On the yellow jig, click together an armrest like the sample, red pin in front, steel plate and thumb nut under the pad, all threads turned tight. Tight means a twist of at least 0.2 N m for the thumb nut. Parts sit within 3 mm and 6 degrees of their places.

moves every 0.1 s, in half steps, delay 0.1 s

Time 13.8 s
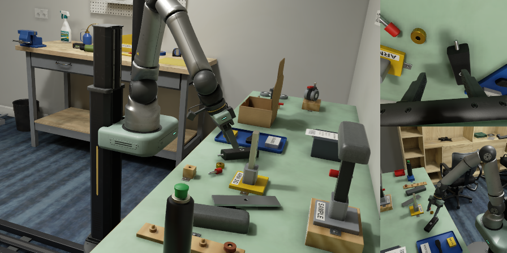C518 R547613555544590504479506598064e475499601

R505500535504480519500
R504500517501490509500
R502500506
hold
hold
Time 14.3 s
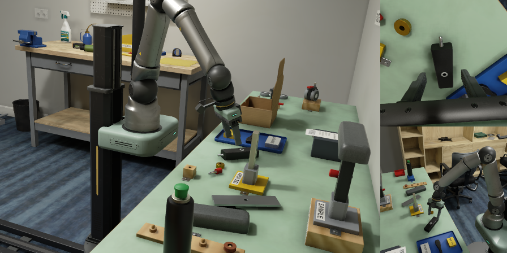C518 R548613562532594511465500594064e479500603

R506514501502500499500
R512528504
R516544506
R518552509
R516546506
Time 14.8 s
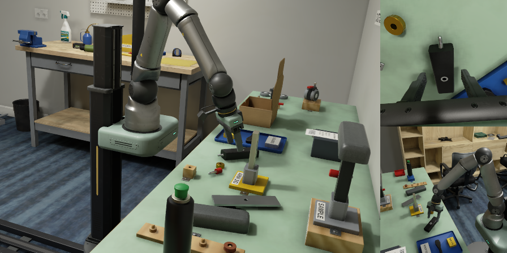C518 R550620563532594512465500594064e482501599

R512532504
R507520503
R504514502
hold
hold
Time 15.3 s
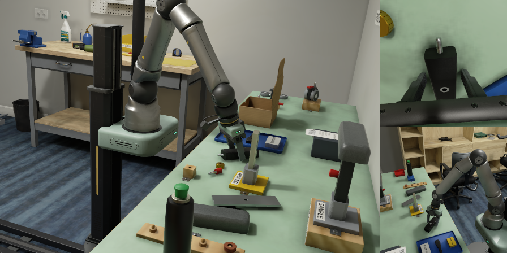C518 R553627564532594512465500594064e486505594

hold
R502500499500500500465
hold
R500500500
hold
R500486500
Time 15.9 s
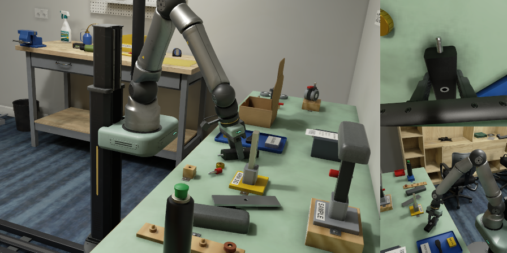C518 R553627564532594512465500594043e486505593

R499462498502504499500
R498444494505520497500
R495442486511544495500
R496446481517562493500
R494452477522574490500
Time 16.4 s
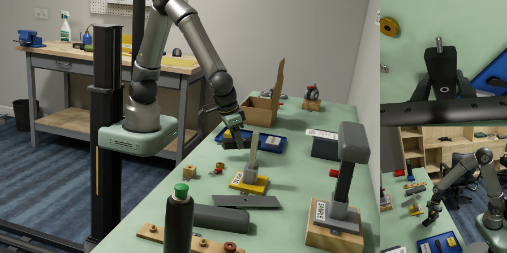C518 R552615561538592509488495599043e482501600

R495454475527580486500
R494454473530580484500
R494456473534580482500
R492456474535578481500
R494454473537576480500
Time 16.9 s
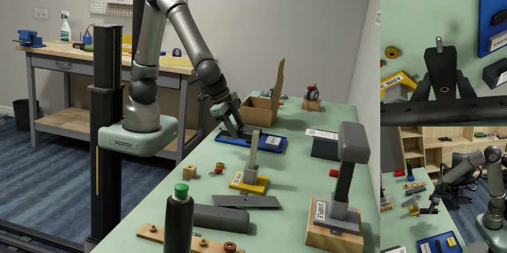C518 R551603554554584499556464575043e475497609

R495454475540574477500
R494454473544572475500
R494454473545568474500
R495454472549566472500
R497454468549566469500
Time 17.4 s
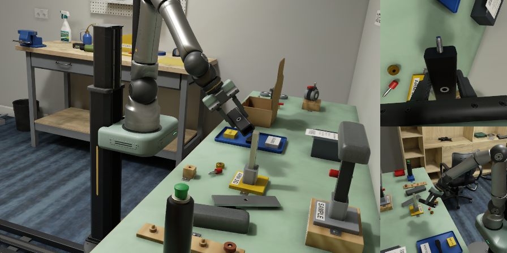C518 R549590547568572489573432504043e470495616

R501452463551564468500
R506452459554560466500
R510452457556556464500
R513454455557554463500
R515452451559552462500
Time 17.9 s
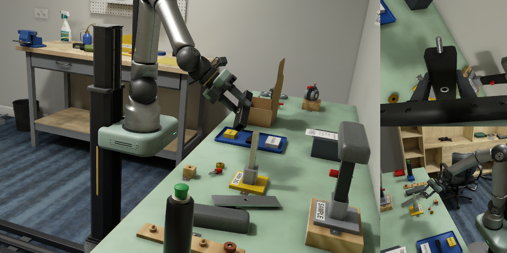C518 R550577536580557479530432433043e468495617

R519454446561550461500
R521454445561546458500
R522452444562542456500
R518462444553534461500
R514482449540524473500
